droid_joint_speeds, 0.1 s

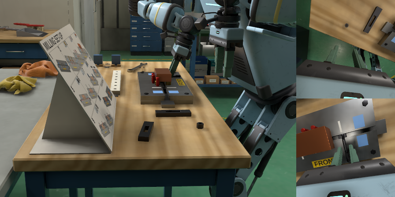R joints 114 14 -108 138 -117 93 -42, 305 -57 49, 34 -7 -94, -20 -98 0, 22. L joints 128 95 -94 137 97 -98 42, 301 404 163, 0 0 -100, 0 -100 0, 44. Torso joints 431. Base. Camera 734 1282 375, -23 -93 -30, -97 24 2

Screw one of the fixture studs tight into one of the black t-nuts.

[-0.02, 0.01, -0.04, 0.00, -0.05, -0.01, 0.00, 0.80, 0.00, -0.01, 0.00, -0.01, 0.00, 0.00, 0.00, 0.60, 0.000, 0.000, 0.000, 0.00]
